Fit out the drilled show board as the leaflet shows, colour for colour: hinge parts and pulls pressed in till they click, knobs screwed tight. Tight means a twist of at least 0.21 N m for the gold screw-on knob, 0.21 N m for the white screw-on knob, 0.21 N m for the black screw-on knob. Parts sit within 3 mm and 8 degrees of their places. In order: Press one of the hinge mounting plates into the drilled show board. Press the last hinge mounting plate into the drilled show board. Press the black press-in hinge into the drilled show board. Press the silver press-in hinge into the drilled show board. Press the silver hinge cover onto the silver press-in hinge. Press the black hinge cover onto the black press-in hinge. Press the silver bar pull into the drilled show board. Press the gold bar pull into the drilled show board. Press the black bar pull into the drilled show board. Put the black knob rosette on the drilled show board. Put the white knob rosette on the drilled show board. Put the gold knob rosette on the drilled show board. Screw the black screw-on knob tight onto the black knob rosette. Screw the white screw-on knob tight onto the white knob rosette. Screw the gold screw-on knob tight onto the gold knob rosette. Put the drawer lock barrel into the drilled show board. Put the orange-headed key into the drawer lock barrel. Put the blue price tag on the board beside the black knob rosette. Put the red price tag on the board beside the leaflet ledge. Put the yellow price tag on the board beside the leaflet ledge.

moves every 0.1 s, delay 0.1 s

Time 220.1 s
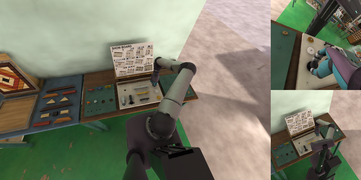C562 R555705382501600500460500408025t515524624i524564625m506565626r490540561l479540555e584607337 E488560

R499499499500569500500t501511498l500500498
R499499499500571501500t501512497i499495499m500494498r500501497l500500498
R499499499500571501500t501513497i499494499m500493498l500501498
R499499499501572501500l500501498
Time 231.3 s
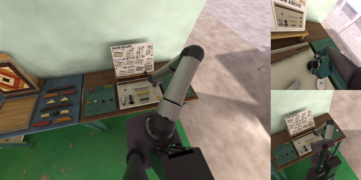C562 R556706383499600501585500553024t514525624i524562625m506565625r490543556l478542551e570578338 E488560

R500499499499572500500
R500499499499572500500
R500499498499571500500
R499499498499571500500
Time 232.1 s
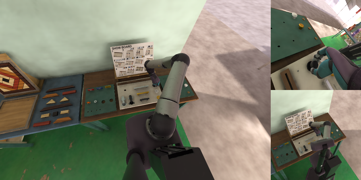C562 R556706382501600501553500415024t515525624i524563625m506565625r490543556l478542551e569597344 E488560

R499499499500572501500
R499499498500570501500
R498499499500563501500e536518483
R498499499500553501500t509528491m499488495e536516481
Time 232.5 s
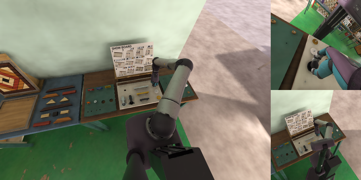C562 R556706381501600500479500402023t509525624i524561625m506566625r490543556l478542551e578603340 E488560

R498499499500536501500t513528491
hold
R497499500t516528491i497491497m500487494
hold
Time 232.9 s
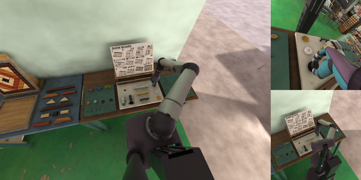C562 R556706381500600499451499413022t508526624i524560624m506566625r490543556l478542551e584606337 E488560

hold
Rt517529491m499487494
R498499500501499500500t513522494i498493498m499490496
R498499500501487500500t504508499i500497499m499497499
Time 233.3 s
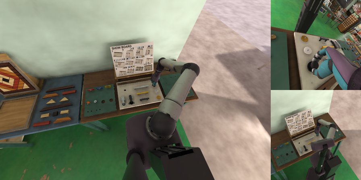C562 R555705381500600499451499413023t510525624i524562625m507565625r490543556l478542551e584606337 E488560

R499499500501472500500t499499500i501500500m500502501
R499500501501454500500t498498499i500502499m500504500
R500500501501440500500t498496499i500504500m501506500
R499500502501431500500t501497499i499510500m500507500r500498504l501498502
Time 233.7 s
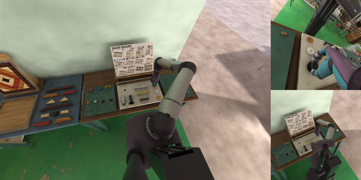C562 R556705381500600500489500401030t509521624i524564625m507569625r490543556l478542551e578605340 E488560

R499499503500427500500t505498500m500504500r500499503l501498505
R499499503500426500500t505500500r500498507l500499504
R499499503500425500500t504502501r500500504l500499503
R499499503500425500500r500500504
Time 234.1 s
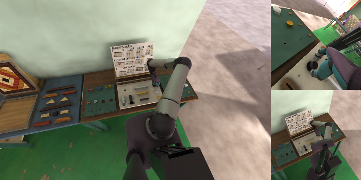C562 R556706382500600500564500423038t514520624i524572625m507573625r490541562l478540555e571598343 E488560

R498499502500426499500r500500502l500500502
R498499502500434499500r500500502l500500502
R497499501500445500500r500500502
R498499500500463500500r500500502l501500502
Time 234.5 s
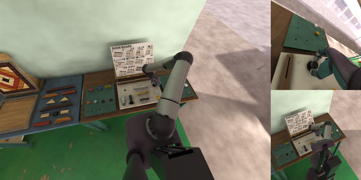C562 R556706383500600500599500486036t515521624i524572625m507573625r490541564l478539558e569588342 E488560

R498499499r500499501
Rr500499501
Rl500500501
hold
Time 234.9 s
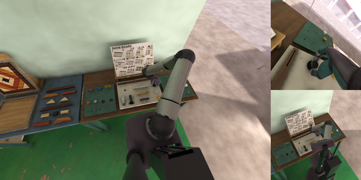C562 R555705383500600500600500504036t515521624i524572625m507573625r490540566l479539559e569586341 E488560

hold
Rt500505500i500496500m500496500
hold
Rt500505500i500496500m500496500
Rt500502500i500496500m500496500
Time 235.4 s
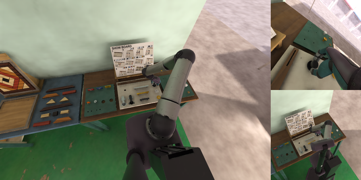C562 R555705383500600500600500504029t515525625i524569625m507569625r490540566l479539560e569586341 E488560

Rt500499500i500496501m500496501
Ri500496500m500501500
Rt501506499i500499500m500498500
Rt502518496i499495498m499494497r500500498l500500498
Rt502523494i498491497m499490497r500500497l501500497
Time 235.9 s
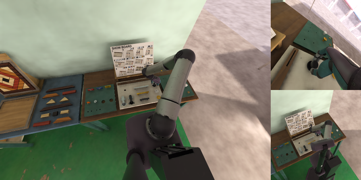C562 R555705383500600500600500503026t515526624i524566626m506568625r490540566l479539559e569586341 E488560

Rt502520494
R501499499500506500500t502520494i499489497m500489496r500500497l501501497
R501499499500518500500r500500497
R501499499500533500500t502521494l500500498
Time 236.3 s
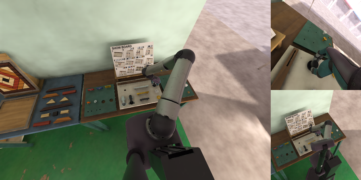C562 R555705383500600500600500497024t514527624i524565625m506567625r490540562l479540556e569587341 E488560

R501499499500547500500t504524492i498489496m499488495r500500497l500500498e501524507
R501499498500552500500t507527490i497488496m499486494l500500498
R501499497500550500500t510529490m499485494r500501497l500501498
R500499496499538500500t512528490m499484494l500501498
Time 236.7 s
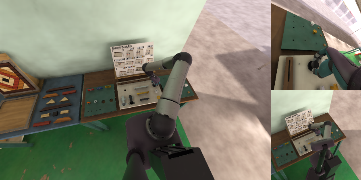C562 R556706383500600501586500448022t506528623i524562624m507568625r490540559l479540553e569594343 E488560

R499499495499524501500t515528490i498491497r500501498
hold
Rt518529490r499501499l500501499
R499499498500502500500
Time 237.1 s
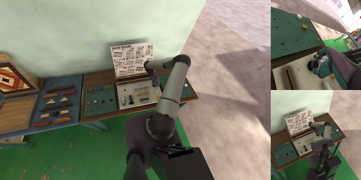C562 R555706382500600500574500432022t507528624i525563625m506567625r490541557l478541552e569597343 E488560

Rt517529490i496488496r499501499
hold
R500499499500494500500t509515496i498494498m500493497
R500499499500483500500t499500500i501500500m500499500
R500499499500468500500t500498500i501502500m500502500
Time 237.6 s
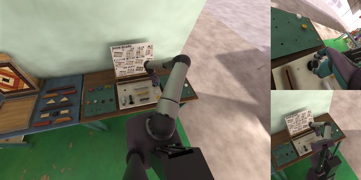C562 R555706382500600500576500435023t508528624i525564625m506567625r490542556l478542551e569596343 E488560

R500499500500454500500t500496500i500504500m500504500
R500499500500448500500t502494500i500507500m500507500r500500502l500499502
R499499499500451500500t505495500i499506500r501497503l500499503
R499499498500462500500t505497500i498504500m501502500r500498506l501498505
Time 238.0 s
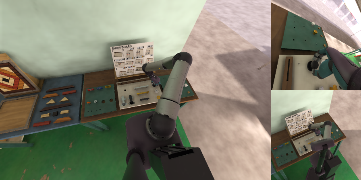C562 R556706383500600500597500477034t509522624i526570625m506572625r490542557l478541552e569589342 E488560

R499499498500477500500t504500500r500499504l500499503
Rt502501500r500500503l501498503
Rm500499500r500500502l501499503
Rt501501500r500500502l501499503
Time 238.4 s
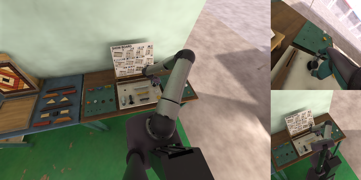C562 R555706383500600500600500503037t514521624i524572625m507573625r490540562l478539556e569586341 E488560

Rr500500502
Rr500500502l500500502
Rt501504500i500496500m500495500r500500502l500500501
hold
Rt500504500m500495500
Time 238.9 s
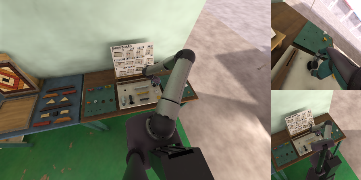C562 R555705383500600500600500504032t515523624i524570625m506570625r490540566l479539560e569586341 E488560

Rt500504500i500496500m500495500
Rt500499500m500499500
Ri500496500
Ri500499500
Rt501511498i499497499m500494498r500501499l500500499
Rt502522494i499492497m499489496r500500497l501500497
hold
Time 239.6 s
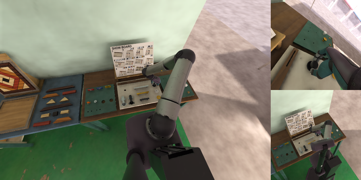C562 R555705383500600500600500503026t515525624i524565625m506567625r490540565l479539559e569586341 E488560

R500499499500506500500i499492498r500500497
R500499499500518500500m500490496r500500497l501501497
R501499499500533500500
R501499499500547500500t503521494i498491498m500488496r500500497e501524507
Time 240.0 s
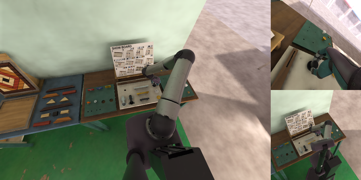C562 R555705383500600500600500493024t513526624i524565625m506566625r490540561l479539555e568588342 E488560

R501499498500552500500t506524493i498490497m499487495r500500497l500500498
R500499497500550500500t509527491i498490497m499485494l500500498
R500499497500538500500t513527491r500501497l500500498
R500499498500523501500t515527491l500501498
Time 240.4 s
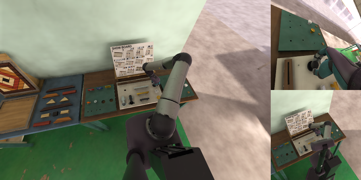C562 R556706382501600500582500443023t506527623i524563625m506565625r490540558l479540553e569595343 E488560

R500499499t517527491i498489496
R500499499500505501500
Rt518527491i497489496r499502499l500501499
hold
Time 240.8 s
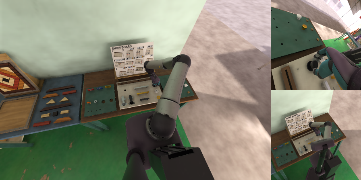C562 R556706382500600500574500433022t507528623i525563625m506565625r490541557l479541551e570597343 E488560

Rt519527491
R500499500500495500500t510514497i498494498m500493497r501500500
R500499500500483500500t499500500i501500500m500499500r501499500l500499501
R500499500500468500500t499498500i500502500m500502500
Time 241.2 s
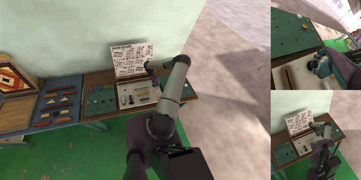C562 R556706382500600500578500437024t507527623i525564625m506566625r491542556l478541551e569596343 E488560

R500499500500454500500t499496500i500504500m500504500r500499500
R500499500500449500500t502494500i499507500m500506500r499499502l500500502
R499499499500451500500t506495500m500506499r499499504l500500503
R499499499500462500500t507498501m500503500l501499503
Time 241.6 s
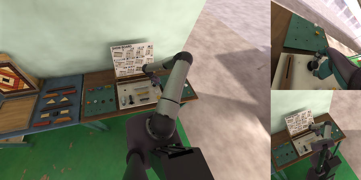C562 R556706383500600500599500483036t509521624i525571625m506572625r490541558l478541553e569589342 E488560

R498499499500477500500r500499506l501499505
R499500499r500500505
Rt502501500i499500500l500499504
Rr500500502l500500502
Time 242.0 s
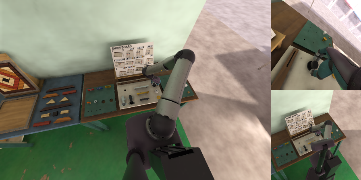C562 R555706383500600500600500503037t514521624i524572625m506573625r490540564l479539558e569586341 E488560

Rr500500502
hold
R500499499t500504500i500497500m500495500l501500501
hold
Rt500504500i500497500m500495500
Rt500504500i500497500m500495500
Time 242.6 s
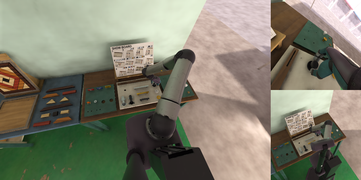C562 R555706383500600500600500503030t515524624i523570625m506569625r490540566l479539560e569586341 E488560

Rt500499500i500497500m500499500
Ri500497501
Ri500497501
Ri500496500
hold
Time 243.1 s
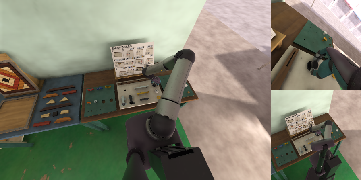C562 R555706383500600500600500503029t515523624i524566626m506568626r490540566l479539560e569586341 E488560

Rt501512498i499493498m500494498r500500499l500500499
Rt502522494i499489496m500489496r500500497l500500497
Rt502520495
R500499499500506500500t502522493i498488496m500489496r500500497
R500499499500517500500i498489497r500500497l501501497
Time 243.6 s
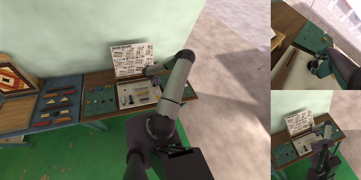C562 R555706383500600500600500503024t515526624i524564625m506566625r490540563l479539557e569586341 E488560

R501499499501532500500
R501499498500546500500t503523493i498489496r500500497
R501499497500552500500t506526492i497488496m499487495r500500497l500500498e503526506
R500499497500550500500t510529490i497487496m499485494l500500498
